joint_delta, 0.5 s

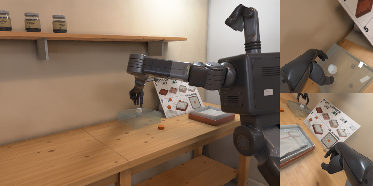R joints 80 67 -71 85 110 -55 -29, 558 -337 833, -2 18 -98, 76 64 10, 8, tips 15 30 124, 15 63 125, 6 44 74, -10 40 66, -21 39 60. L joints 113 49 -118 84 77 -45 43, 641 309 821, -2 0 -100, -100 2 2, 65, tips 15 -7 124, 24 -86 125, 6 -87 125, -10 -40 66, -22 -39 60. Torso joints 183. Base. Camera -650 854 1156, 90 -39 -18, -40 -92 -2

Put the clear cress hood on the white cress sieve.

R501500500500500499501501i499500500m500500500r500500500l500500500 L474489479490474538527488t500493500i500507500m500507500r500500500l500500500 B500500500
